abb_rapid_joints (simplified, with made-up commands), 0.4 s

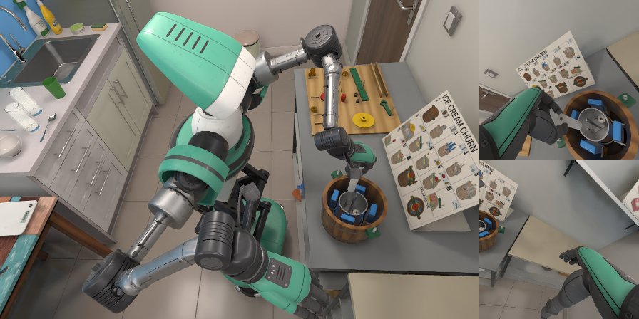R joints 73 102 -23 115 -78 93 -160, 348 -415 430, 0 0 -100, 100 -1 0, 96, tips 15 -12 123, 21 106 124, 4 106 125, -13 107 122, -28 104 102. L joints 122 14 -104 102 81 -97 117, 468 -6 253, 0 1 -100, -83 -56 -1, 8, tips 16 -29 124, 16 -60 125, 7 -45 63, -10 -42 56, -22 -42 51. Torso joints 273. Base. Camera 368 -540 1004, -29 53 -80, 94 32 -13
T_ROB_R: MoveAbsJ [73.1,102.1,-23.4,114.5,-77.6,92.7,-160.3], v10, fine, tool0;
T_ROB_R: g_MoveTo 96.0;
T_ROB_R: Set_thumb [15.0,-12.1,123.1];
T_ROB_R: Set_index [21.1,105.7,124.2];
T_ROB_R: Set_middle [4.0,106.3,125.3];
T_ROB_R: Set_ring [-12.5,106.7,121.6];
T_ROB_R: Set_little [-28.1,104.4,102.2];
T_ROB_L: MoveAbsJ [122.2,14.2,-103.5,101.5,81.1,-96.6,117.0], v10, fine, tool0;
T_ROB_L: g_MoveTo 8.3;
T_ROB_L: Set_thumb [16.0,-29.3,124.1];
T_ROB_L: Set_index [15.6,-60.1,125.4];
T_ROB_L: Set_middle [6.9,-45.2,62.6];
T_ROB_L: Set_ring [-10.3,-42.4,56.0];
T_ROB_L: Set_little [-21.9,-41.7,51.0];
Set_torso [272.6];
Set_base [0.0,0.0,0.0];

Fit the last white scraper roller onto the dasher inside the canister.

T_ROB_R: MoveAbsJ [73.2,102.3,-23.6,114.5,-77.4,92.5,-160.5], v10, fine, tool0;
T_ROB_R: Set_thumb [14.9,-12.0,123.1];
T_ROB_L: MoveAbsJ [117.3,11.6,-106.6,101.3,76.5,-94.0,121.6], v150, fine, tool0;
T_ROB_L: g_MoveTo 0.0;
T_ROB_L: Set_thumb [16.3,-41.0,120.8];
T_ROB_L: Set_index [17.6,-49.0,122.1];
T_ROB_L: Set_middle [6.9,-45.3,62.7];
T_ROB_L: Set_ring [-10.6,-42.6,55.9];
T_ROB_L: Set_little [-21.4,-41.7,50.9];
Set_base [0.0,-0.1,0.0];
